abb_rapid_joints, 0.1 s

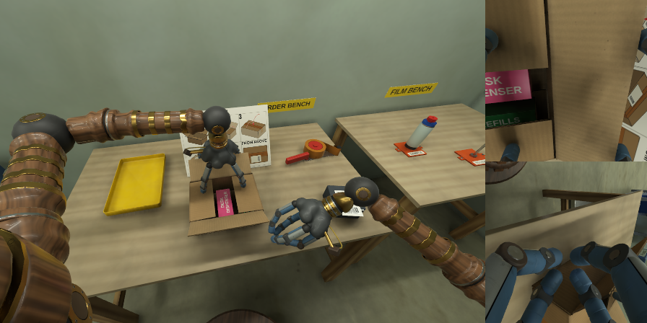R joints 71 56 -99 130 98 -73 -9, 418 -51 108, -26 73 -64, 51 66 55, 20, tips 0 -20 179, 20 0 179, 0 19 179, -20 0 179. L joints 48 88 -95 119 73 -88 -43, 642 189 137, 20 8 -98, 41 90 16, 195, tips 0 110 179, 110 0 179, 0 -110 179, -110 0 179. Torso joints 262. Base. Head 9 45. Camera 115 13 730, 70 12 -70, 16 -99 0
T_ROB_R: MoveAbsJ [71.1,56.4,-99.1,129.7,97.8,-72.8,-8.6], vmax, fine, tool0;
T_ROB_R: g_MoveTo 19.7;
T_ROB_R: Set_thumb [0.0,-19.9,178.6];
T_ROB_R: Set_index [20.3,-0.2,179.3];
T_ROB_R: Set_middle [0.3,19.5,179.3];
T_ROB_R: Set_ring [-20.1,0.1,178.9];
T_ROB_L: MoveAbsJ [47.8,87.7,-94.7,118.9,73.1,-87.6,-43.4], vmax, fine, tool0;
T_ROB_L: g_MoveTo 195.4;
T_ROB_L: Set_thumb [0.0,109.6,178.7];
T_ROB_L: Set_index [109.8,0.3,179.3];
T_ROB_L: Set_middle [0.4,-109.6,178.8];
T_ROB_L: Set_ring [-109.8,0.3,178.8];
Set_torso [262.4];
Set_base [0.0,0.0,0.0];
Set_head [9.3,44.6];

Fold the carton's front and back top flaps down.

T_ROB_R: MoveAbsJ [71.1,54.5,-103.0,129.6,93.7,-71.4,-8.5], vmax, fine, tool0;
T_ROB_R: Set_thumb [0.0,-20.3,178.8];
T_ROB_R: Set_index [20.0,0.0,179.3];
T_ROB_R: Set_middle [0.3,19.8,178.8];
T_ROB_R: Set_ring [-20.0,0.0,179.3];
T_ROB_L: MoveAbsJ [47.9,87.6,-95.0,119.4,72.1,-87.4,-42.6], vmax, fine, tool0;
T_ROB_L: Set_thumb [0.0,109.5,178.7];
T_ROB_L: Set_index [106.9,-1.7,179.3];
T_ROB_L: Set_middle [-1.1,-109.6,178.8];
T_ROB_L: Set_ring [-110.2,0.1,178.9];
